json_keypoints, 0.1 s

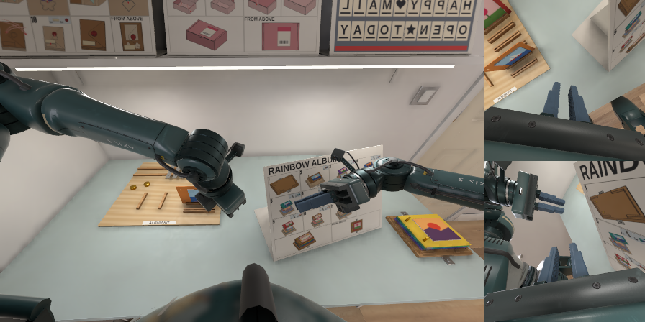R 355 -120 234, -22 91 -34, 72 -8 -69, 20. L 358 63 214, 27 -6 -96, -63 -76 -13, 16. Base. Head 4 39. Camera 115 6 558, 78 5 -63, 7 -100 0
{"right": {"points": [381.7, -229.7, 275.1, 340.7, -118.4, 248.2, 369.0, -121.6, 220.8]}, "left": {"points": [325.1, 69.7, 329.5, 346.7, 48.9, 211.9, 369.4, 76.4, 216.7]}, "base": [0.0, 0.0, 0.000], "head": [0.068, 0.681]}

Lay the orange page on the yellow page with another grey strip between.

{"right": {"points": [385.3, -225.2, 283.6, 344.1, -114.3, 255.9, 373.1, -117.2, 229.2]}, "left": {"points": [331.2, 74.9, 327.9, 351.1, 54.6, 209.9, 374.5, 81.4, 214.7]}, "base": [0.0, 0.1, 0.000], "head": [0.068, 0.678]}
